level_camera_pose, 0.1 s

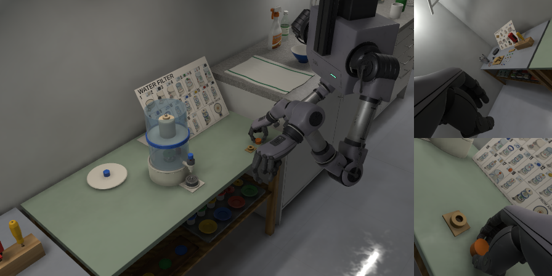R 227 1226 1739, 1 100 0, -96 1 29, 23, tips 15 27 123, 22 66 125, 5 65 124, -11 40 60, -27 38 55. L 148 808 953, -15 93 -33, 91 26 32, 24, tips 15 -27 124, 22 -67 126, 5 -66 125, -11 -40 66, -27 -38 59. Base. Camera 1245, -2 57 82, 100 3 0
R557807685501600500404501529023t500500500i500500500m500500500r500500500l500500500 L537702488485593467591526532024t500500500i500500500m500500500r500500500l500500500 B500500500

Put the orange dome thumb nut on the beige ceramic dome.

R556806685501600500404501529009t502508498i499494498m500497499r500500498l500501498 L537702488485593467591526532025
